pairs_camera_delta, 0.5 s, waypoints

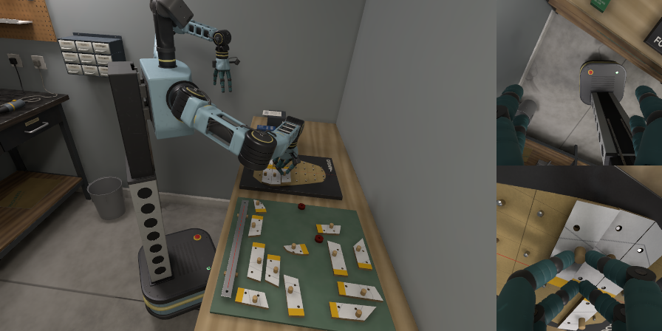R 150 14 1143, -9 72 68, -93 19 -32, 9, tips 19 -12 131, 19 13 131, -19 6 131, -19 -7 131. L -131 -402 1340, -5 84 53, 40 51 -76, 112, tips 19 66 131, 19 -66 131, -19 -66 131, -19 66 131. Base. Camera 678, 5 -84 -54

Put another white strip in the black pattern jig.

R: position x=-1 y=+8 z=+4 rotation rx=+0.0 ry=+0.1 rz=+0.0 grip=-9 thumb thumb_x=+0 thumb_y=+4 thumb_z=-1 index index_x=+0 index_y=-6 index_z=-2 middle middle_x=+0 middle_y=-3 middle_z=-1 ring ring_x=+0 ring_y=+3 ring_z=-1 | L: position x=+0 y=+0 z=+0 rotation rx=+0.1 ry=+0.0 rz=+0.0 | base forward=+0 left=+0 turn_left=+0.0
